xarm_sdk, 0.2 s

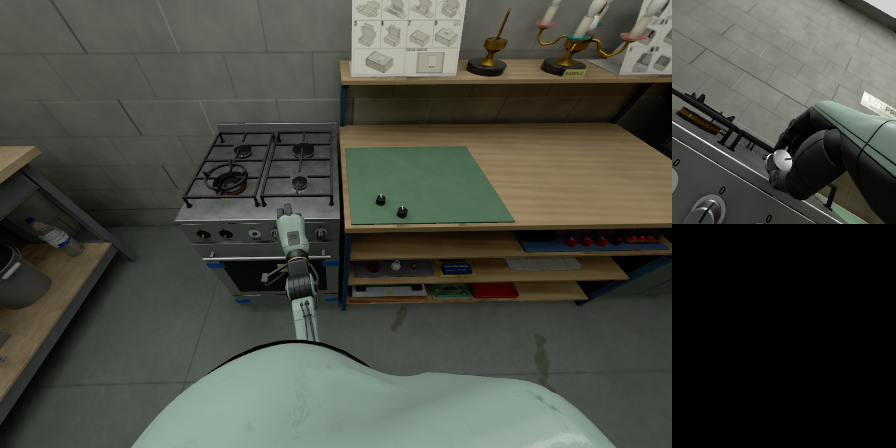R 646 -148 916, 83 -22 -51, 47 -19 86, 25, tips 20 33 148, 31 78 150, 8 77 150, -14 51 67. Base. Head -29 50. Camera 97 -37 1531, 56 -31 -77, -48 -88 0
arm.set_servo_cartesian([646.2, -148.1, 916.2, 120.5, -2.9, 73.2])
arm.set_gripper_position(188)
arm.move_thumb(19.5, 32.9, 148.2)
arm.move_index(30.7, 78.4, 150.1)
arm.move_middle(8.2, 76.6, 149.9)
arm.move_ring(-13.5, 51.3, 67.0)
base.move(0.0, 0.0, 0.0)
head.move(-29.0, 50.1)

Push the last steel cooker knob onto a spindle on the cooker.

arm.set_servo_cartesian([649.2, -122.3, 905.8, 118.7, 5.5, 75.5])
arm.set_gripper_position(80)
arm.move_thumb(21.9, 54.6, 142.0)
arm.move_index(28.6, 65.4, 146.1)
arm.move_middle(7.7, 66.1, 146.0)
arm.move_ring(-13.5, 50.5, 67.5)
base.move(0.1, 0.0, 0.0)
